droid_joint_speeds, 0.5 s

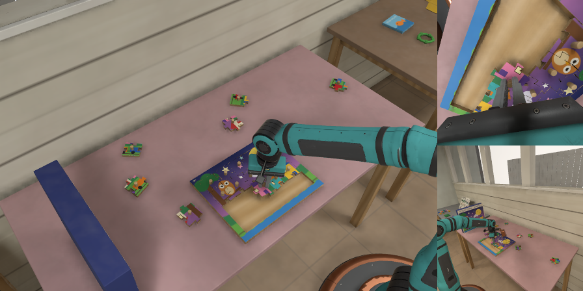R joints -26 -2 119 0 62 62, 548 232 38, 0 0 -100, 59 81 0, 11. Camera -29 746 1099, 56 -33 -76, -51 -86 0

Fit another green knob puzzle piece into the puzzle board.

[0.00, 0.01, 0.02, 0.00, -0.03, 0.00, 1.00]
